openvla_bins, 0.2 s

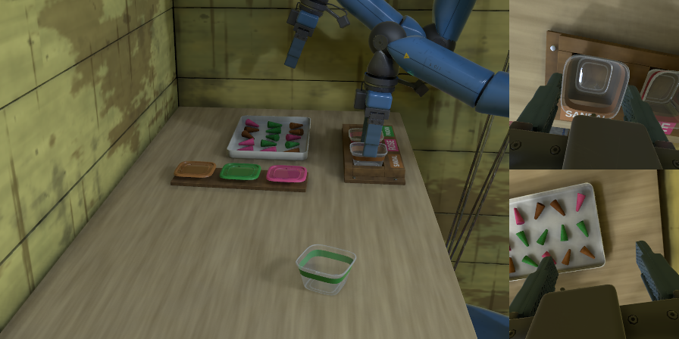R 96 -284 1589, -34 86 39, 11 -38 92, 94. L 245 -54 1338, -10 92 39, 11 -38 92, 73. Base. Camera 520, -1 -93 -38

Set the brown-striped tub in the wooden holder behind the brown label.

128 128 128 128 128 128 255 128 129 128 128 128 128 233 128 128 128
